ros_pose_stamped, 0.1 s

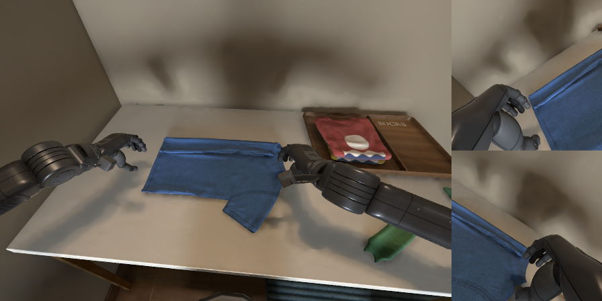R 475 -120 894, 28 20 -94, 95 10 31, 49, tips 15 15 124, 21 79 126, 4 79 126, -13 79 122, -28 81 109. L 481 320 888, 28 -19 -94, -95 7 -30, 49, tips 15 -15 124, 21 -79 125, 4 -79 126, -13 -79 121, -28 -81 109. Base. Head 6 41. Camera 118 9 1330, 69 7 -72, 10 -100 -1
right_pose: {position: {x: 0.4752, y: -0.1201, z: 0.8938}, orientation: {x: 0.650, y: 0.739, z: 0.172, w: 0.040}}
right_gripper: {position: 0.0489}
right_thumb: {thumb_x: 0.0147, thumb_y: 0.0151, thumb_z: 0.1243}
right_index: {index_x: 0.0210, index_y: 0.0790, index_z: 0.1256}
right_middle: {middle_x: 0.0037, middle_y: 0.0789, middle_z: 0.1255}
right_ring: {ring_x: -0.0127, ring_y: 0.0794, ring_z: 0.1220}
right_little: {little_x: -0.0278, little_y: 0.0812, little_z: 0.1094}
left_pose: {position: {x: 0.4814, y: 0.3196, z: 0.8875}, orientation: {x: -0.662, y: 0.729, z: -0.167, w: 0.042}}
left_gripper: {position: 0.0488}
left_thumb: {thumb_x: 0.0147, thumb_y: -0.0151, thumb_z: 0.1244}
left_index: {index_x: 0.0212, index_y: -0.0789, index_z: 0.1254}
left_middle: {middle_x: 0.0042, middle_y: -0.0788, middle_z: 0.1256}
left_ring: {ring_x: -0.0126, ring_y: -0.0790, ring_z: 0.1214}
left_little: {little_x: -0.0279, little_y: -0.0809, little_z: 0.1094}
base: {forward: 0.0000, left: 0.0000, turn_left: 0.000}
head: {pan: 0.098, tilt: 0.722}

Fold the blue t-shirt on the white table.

right_pose: {position: {x: 0.4527, y: -0.1060, z: 0.8899}, orientation: {x: 0.648, y: 0.745, z: 0.153, w: 0.040}}
right_gripper: {position: 0.0474}
right_thumb: {thumb_x: 0.0147, thumb_y: 0.0165, thumb_z: 0.1243}
right_index: {index_x: 0.0210, index_y: 0.0780, index_z: 0.1256}
right_middle: {middle_x: 0.0037, middle_y: 0.0787, middle_z: 0.1255}
right_ring: {ring_x: -0.0128, ring_y: 0.0789, ring_z: 0.1220}
right_little: {little_x: -0.0277, little_y: 0.0809, little_z: 0.1094}
left_pose: {position: {x: 0.4765, y: 0.3181, z: 0.8793}, orientation: {x: -0.661, y: 0.734, z: -0.150, w: 0.038}}
left_gripper: {position: 0.0480}
left_thumb: {thumb_x: 0.0146, thumb_y: -0.0155, thumb_z: 0.1244}
left_index: {index_x: 0.0212, index_y: -0.0784, index_z: 0.1254}
left_middle: {middle_x: 0.0042, middle_y: -0.0786, middle_z: 0.1256}
left_ring: {ring_x: -0.0126, ring_y: -0.0786, ring_z: 0.1214}
left_little: {little_x: -0.0279, little_y: -0.0806, little_z: 0.1094}
base: {forward: 0.0002, left: 0.0000, turn_left: 0.000}
head: {pan: 0.100, tilt: 0.723}
